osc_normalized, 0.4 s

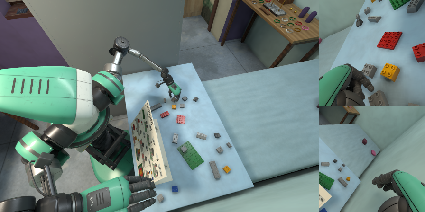R 522 -111 1257, 18 8 -98, 56 81 16, 96, tips 15 -12 123, 21 106 124, 4 106 125, -13 107 122, -28 104 102. L 323 531 749, -1 0 -100, -99 13 1, 26, tips 15 -18 125, 15 -75 126, 6 -44 74, -10 -40 66, -22 -39 60. Base. Camera 605 -72 1697, -30 43 -85, 84 54 -3

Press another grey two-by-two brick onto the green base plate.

[0.000, 0.000, 0.000, 0.000, 0.000, 0.000, -1.00, 0.000, 0.000, 0.000, 0.000, 0.000, 0.000, 0.000, 0.000, 0.000, 0.000, 0.000, 0.000, 0.000, 0.000, 0.000, -0.001, -0.001, -0.038, 0.000, 0.000, 0.000, 0.95, 0.000, -0.035, -0.005, 0.003, 0.054, -0.011, 0.000, 0.000, 0.000, 0.000, 0.000, 0.000, 0.000, 0.000, 0.000, 0.000, 0.000, 0.000]
